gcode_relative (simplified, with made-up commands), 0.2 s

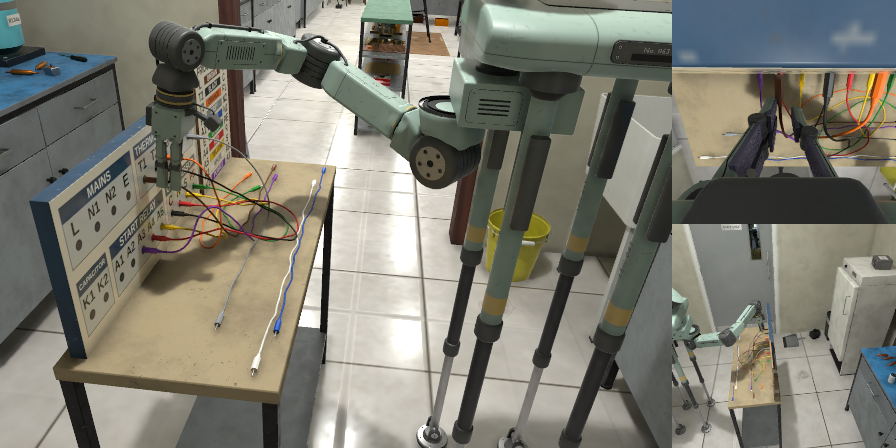R 747 125 978, 14 0 -99, 0 -100 0, 19. Base. Camera 364 1019 1410, 6 -87 -49, -99 -10 4

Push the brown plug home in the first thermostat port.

G91 G1 X13.0 Y-1.4 Z-0.4 A0.1 B-2.6 C0.1 S18.4
M100 (base) -0.3 0.0 0.0
